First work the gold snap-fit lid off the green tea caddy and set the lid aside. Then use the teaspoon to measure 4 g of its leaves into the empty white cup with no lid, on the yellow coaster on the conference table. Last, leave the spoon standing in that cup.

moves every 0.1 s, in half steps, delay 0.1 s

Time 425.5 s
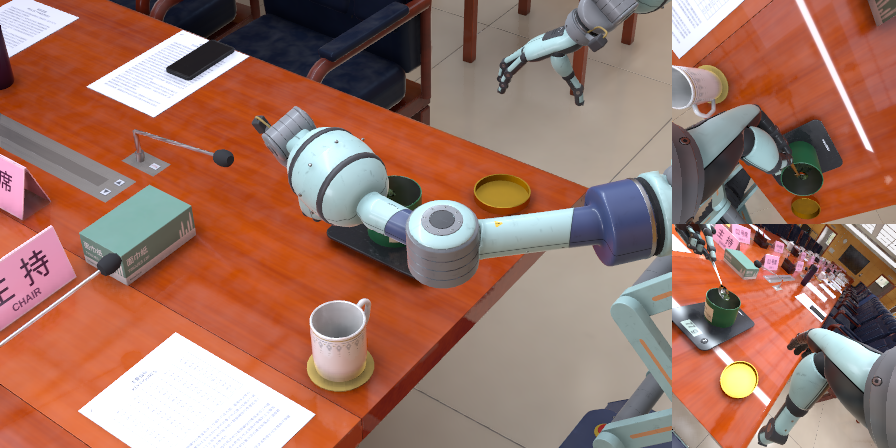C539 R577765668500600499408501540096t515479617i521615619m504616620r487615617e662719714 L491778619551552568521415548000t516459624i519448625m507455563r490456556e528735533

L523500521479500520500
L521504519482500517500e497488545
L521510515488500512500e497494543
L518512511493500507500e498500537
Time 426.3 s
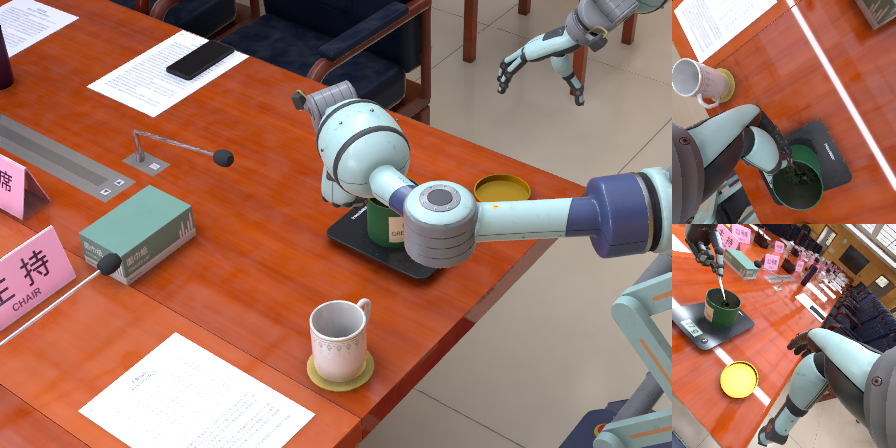C539 R577765668500600499408501540096t515479617i521615619m504616620r487615617e662719715 L498783626542571557534429562000t516459624i519448625m507455563r490456556e528732539

L513516508498500502500
L511510504
hold
hold
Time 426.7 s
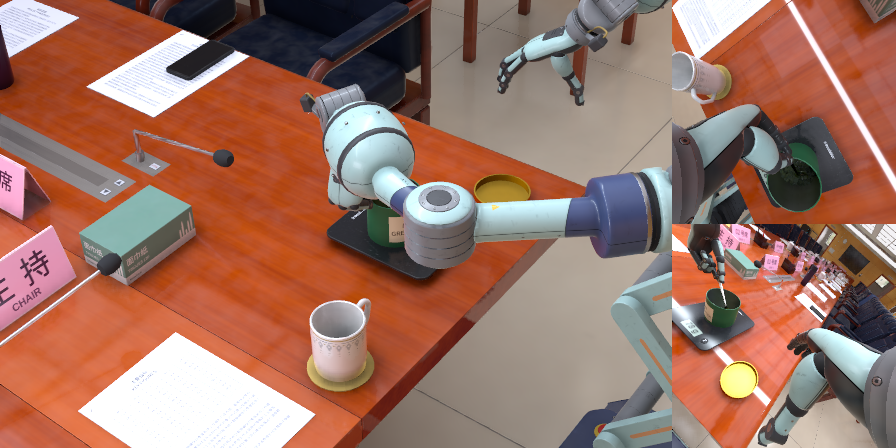C539 R577765668500600499408501540096t515479617i521615619m504616620r487615617e662719714 L500786628541572557535431563000t516459624i519448625m507455563r490456556e528733540

hold
hold
hold
hold
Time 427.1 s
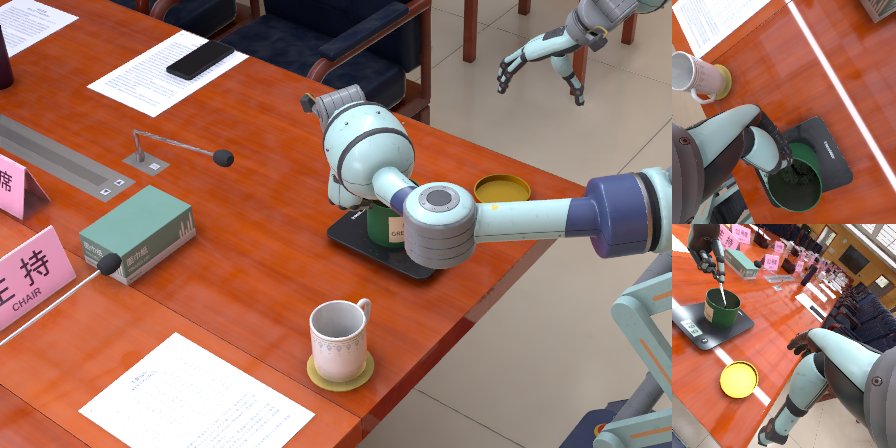C539 R577765668500600499408501540096t515479617i521615619m504616620r487615617e662719714 L500786628541572557535431563000t516459624i519448625m507455563r490456556e528733540

hold
hold
hold
hold
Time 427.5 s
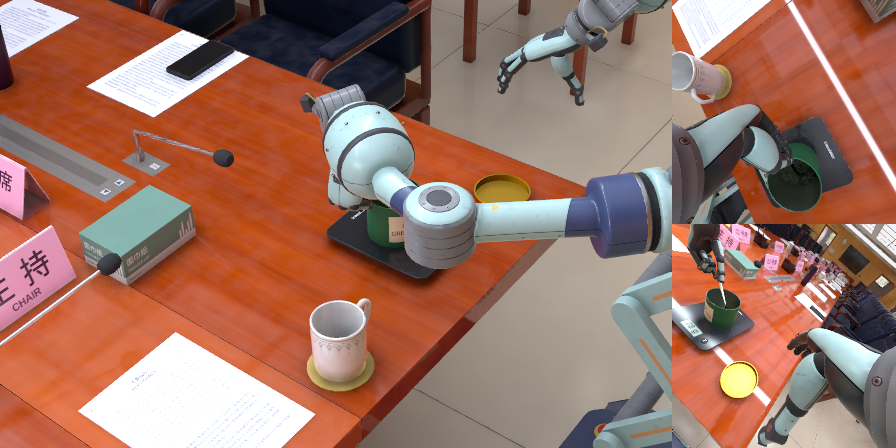C539 R577765668500600499408501540096t515479617i521615619m504616620r487615617e662719714 L500786628541572557535431563000t516459624i519448625m507455563r490456556e528733540

hold
hold
hold
hold
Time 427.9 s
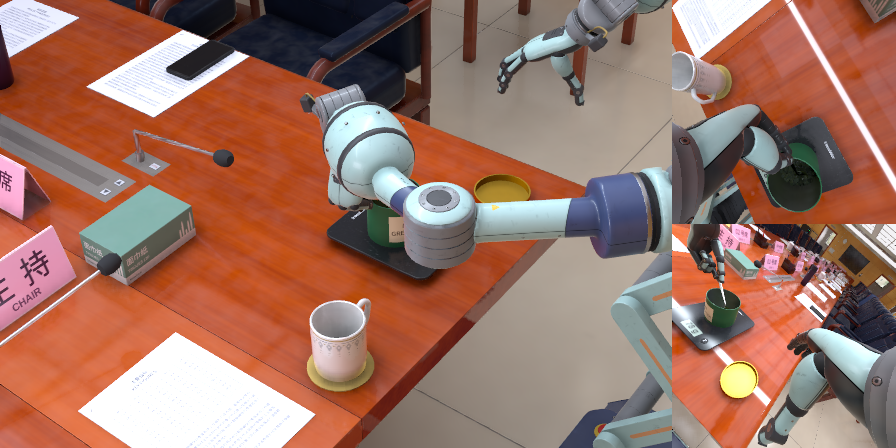C539 R577765668500600499408501540096t515479617i521615619m504616620r487615617e662719714 L500786628541572557535431563000t516459624i519448625m507455563r490456556e528733540

hold
hold
hold
Lt507488495i500511495
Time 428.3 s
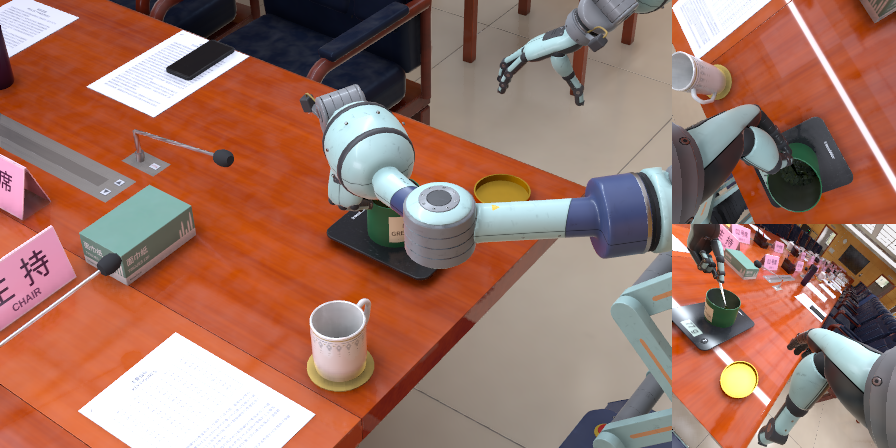C539 R577765668500600499408501540096t515479617i521615619m504616620r487615617e662719714 L500786628541572557535431563000t516459624i519448625m507455563r490456556e528733540

Lt501498499i500502499
Lt500501500i500499500
hold
Li500499500
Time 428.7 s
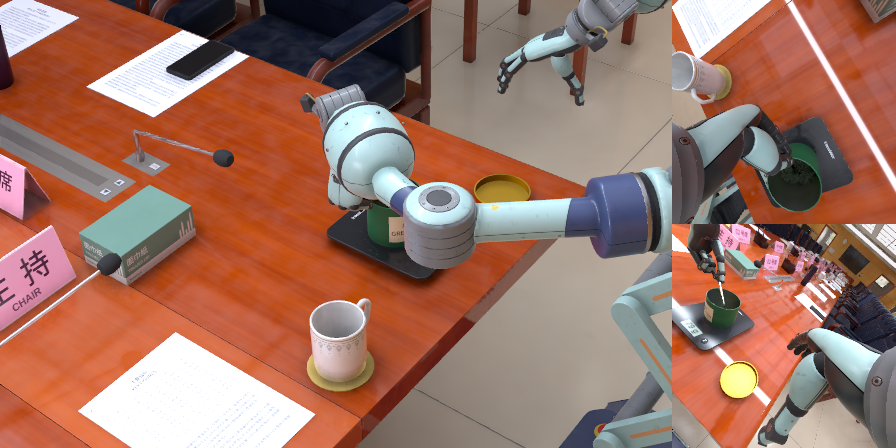C539 R577765668500600499408501540096t515479617i521615619m504616620r487615617e662719714 L500786628541572557535431563000t515461624i519446625m507455563r490456556e528733540

Lt501501500
Lt501504500i500496500
Lt500509500i499492500m500501504r500502504
Li497492500m500500506r500501505
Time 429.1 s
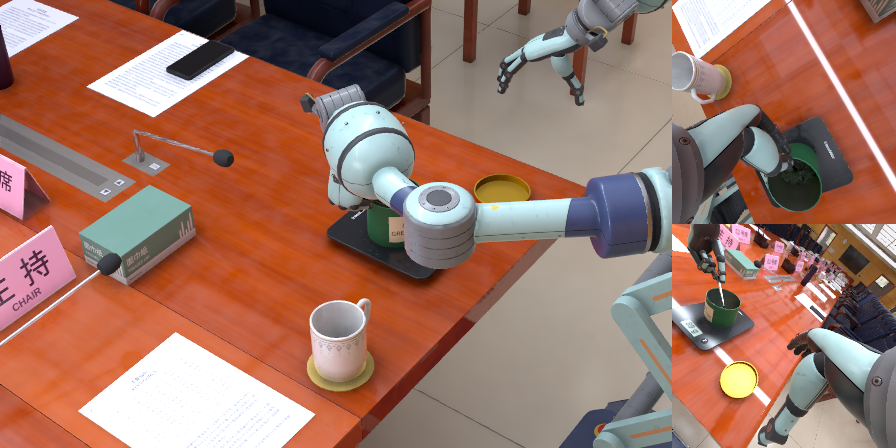C539 R577765668500600499408501540096t515479617i521615619m504616620r487615617e662719714 L500786628541572557535431563000t516463624i519444625m507455563r490457556e528733540

Lt499505500m500500506r500501505
Lm500500506r500501505
Li499499500m500501503r500501505
Lm500500502r500501504
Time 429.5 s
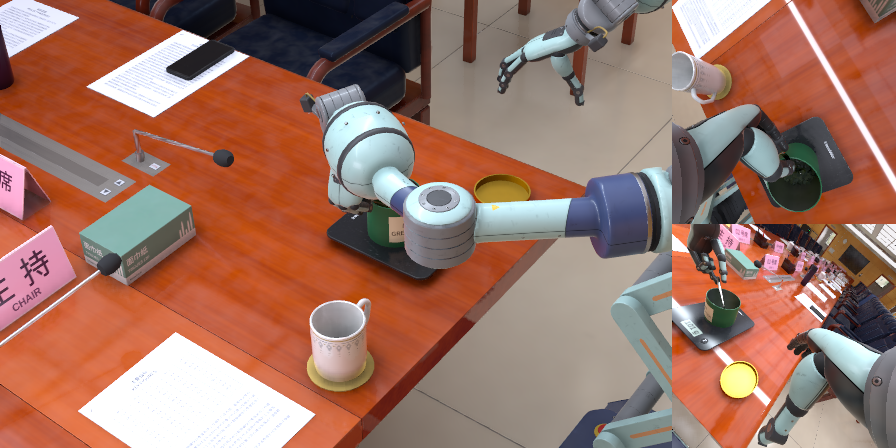C539 R577765668500600499408501540096t515479617i521615619m504616620r487615617e662719714 L500786628541572557535431563008t515470624i516437625m507455571r490459562e528733540

Lm500500502
Lr500501501
hold
Li499500500m500501501
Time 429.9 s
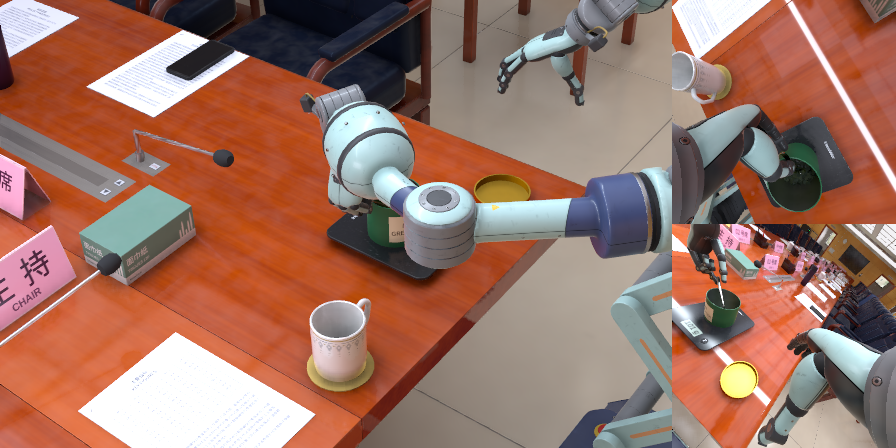C539 R577765668500600499408501540096t515479617i521615619m504616620r487615617e662719714 L500786628541572557535431563008t515470624i516436625m507456573r490460566e528733540

hold
hold
hold
hold
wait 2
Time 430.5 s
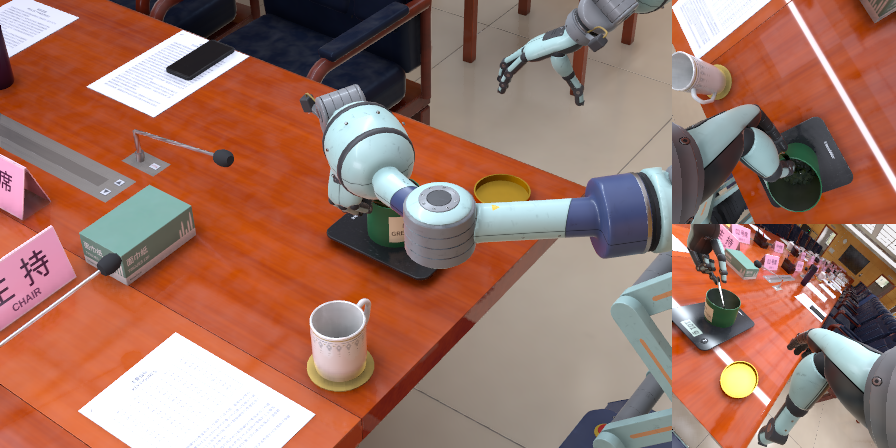C539 R577765668500600499408501540096t515479617i521615619m504616620r487615617e662719714 L500786628541572557535431563008t515470624i515436625m507457574r490460566e528733540

hold
hold
hold
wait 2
L502498498494506501500
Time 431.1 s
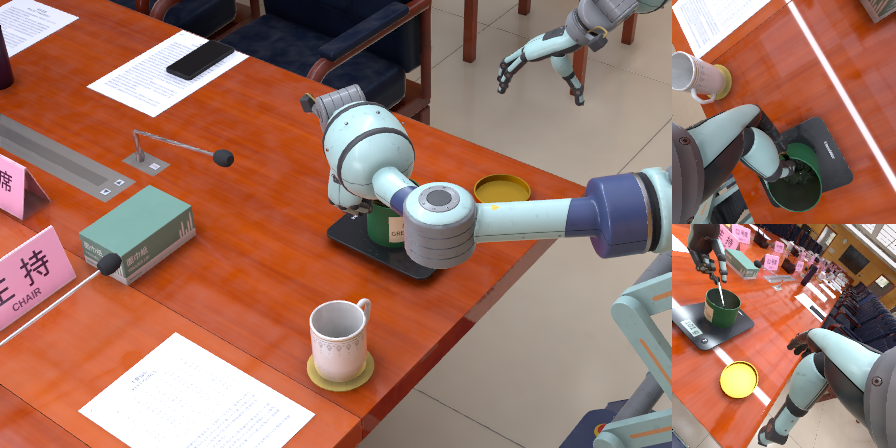C539 R577765668500600499408501540096t515479617i521615619m504616620r487615617e662719714 L500786628541572557535431563008t515470624i515436625m507457574r490460566e528733540

L502498498486512504500
L504498497485516504500
L503498495486516504500
L504498497492510503500
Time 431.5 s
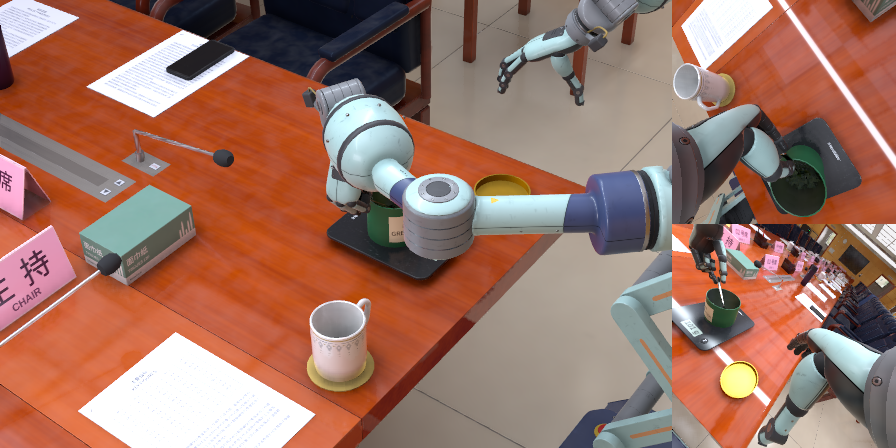C539 R577765668500600499408501540096t515479617i521615619m504616620r487615617e662719714 L500786627543577548541436565008t515470624i515436625m507457574r490460566e528732544

hold
hold
hold
Lt500496500i500504500
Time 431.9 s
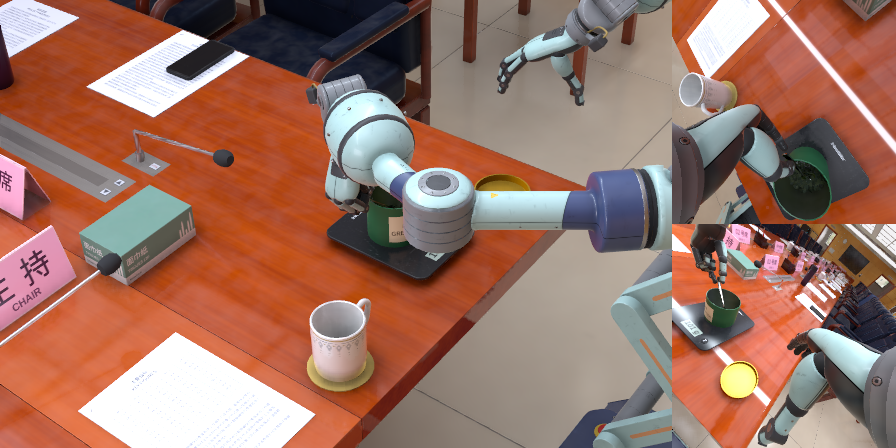C539 R577765668500600499408501540096t515479617i521615619m504616620r487615617e662719714 L500786627544579543545439565008t515470624i515436625m507457574r490460566e528731545

hold
hold
Lt500497500i500504500
Li500504500
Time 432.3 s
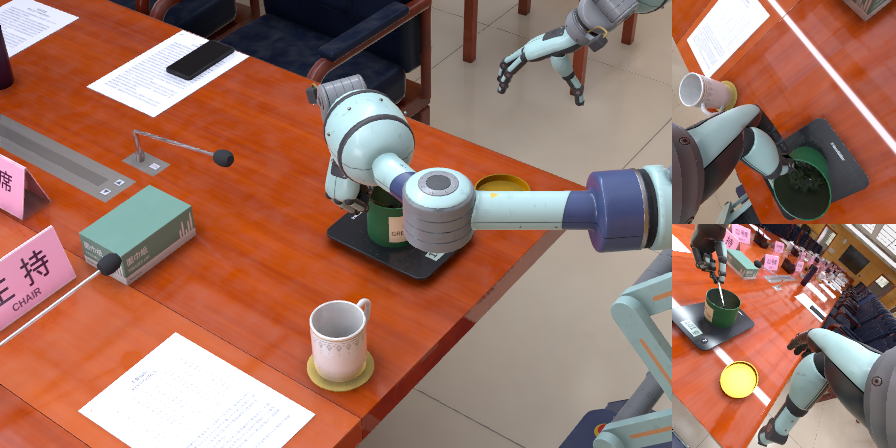C539 R577765668500600499408501540096t515479617i521615619m504616620r487615617e662719714 L500786627544579543545439565002t515466624i516440625m507457574r490460566e528731545

Lt500497500i500504500
Lt500497500i501505500
Li501504500
Lt500497500i501505500
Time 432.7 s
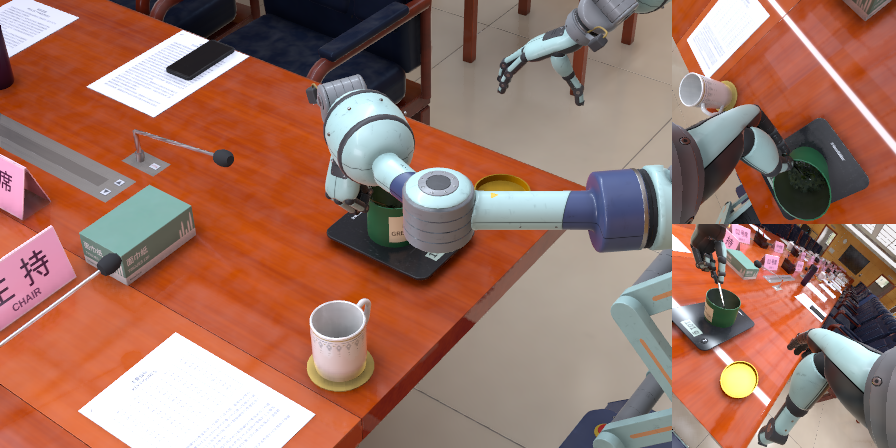C539 R577765668500600499408501540096t515479617i521615619m504616620r487615617e662719714 L500786627544579543545439565000t515463624i516445626m507457574r490460566e528731545

Lt500497501
Lt500498500i500503499
Lt501491496i501510495m500500498r500500498
Lt502483493i503517492m500500497r500500497
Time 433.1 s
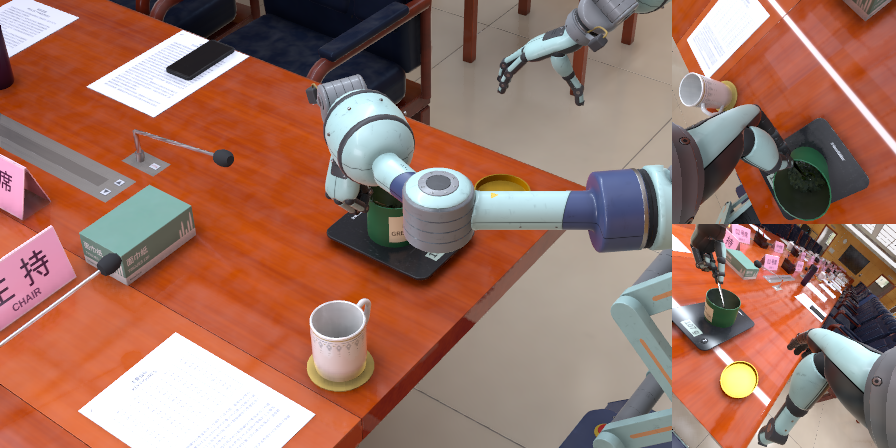C539 R577765668500600499408501540096t515479617i521615619m504616620r487615617e662719714 L500786627544579543545439565000t515462625i517447626m507457574r490460566e528731545

Lt502481492i503518492m500500497
Lm500500497r500500497
Lm500500497r500500497
Li501518492m500500497
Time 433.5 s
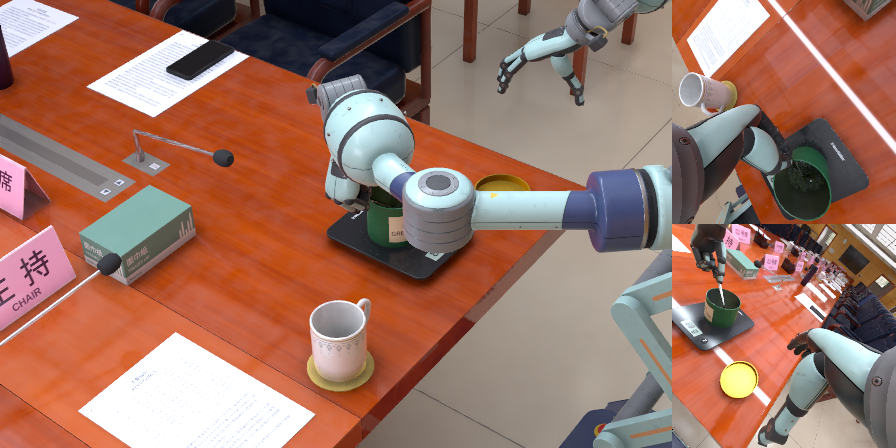C539 R577765668500600499408501540096t515479617i521615619m504616620r487615617e662719714 L500786627544579543545439565000t515460624i520449625m507456570r490460562e528731545

Lt503483493m500500497r500499497
hold
Lt506483493i503517492m500500497r500499497
hold
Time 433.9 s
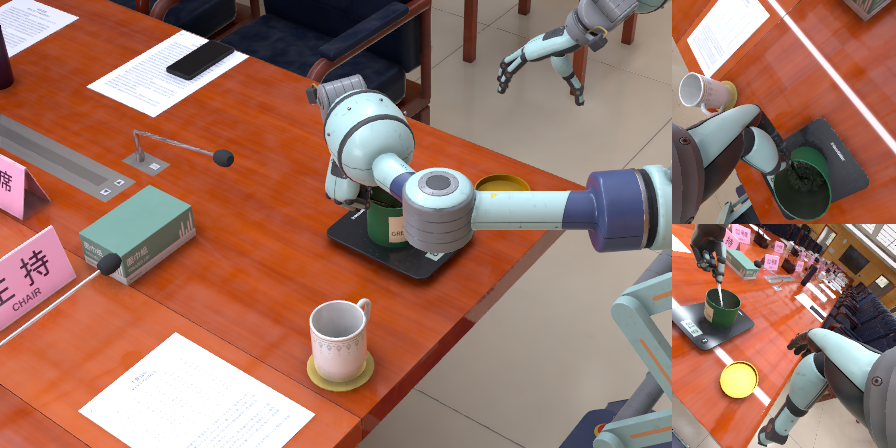C539 R577765668500600499408501540096t515479617i521615619m504616620r487615617e662719714 L500786627544579543545439565000t512460623i517449625m507456567r490459559e528731545

hold
Lt507482493m500499498r500499499
hold
hold
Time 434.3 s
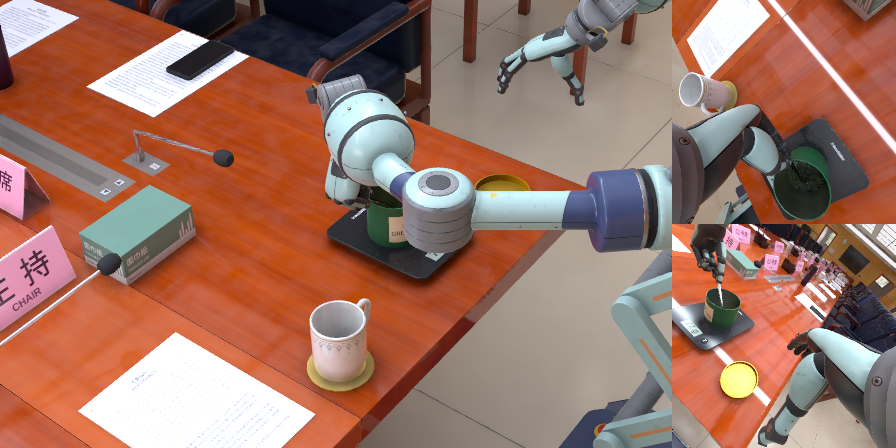C539 R577765668500600499408501540096t515479617i521615619m504616620r487615617e662719714 L500786627544579543545439565000t513460623i517449625m507456564r490458557e528731545

hold
hold
hold
hold
